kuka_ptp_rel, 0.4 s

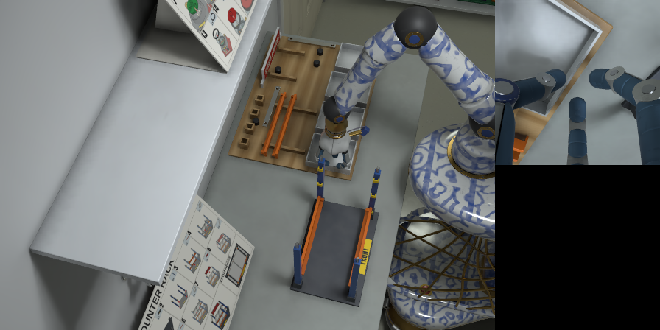R joints 8 37 15 120 -22 25 -66, 449 37 74, 0 0 -100, 0 100 0, 26, tips 0 -21 146, 18 11 147, -18 10 147. Torso joints 577. Base. Camera 287 1074 1684, 21 -50 -84, -96 -28 -8

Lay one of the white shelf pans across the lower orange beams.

PTP_REL {A1 -0.96, A2 0.88, A3 -0.98, A4 -0.15, A5 -0.45, A6 -0.90, A7 1.09}
GRIP(26.5)
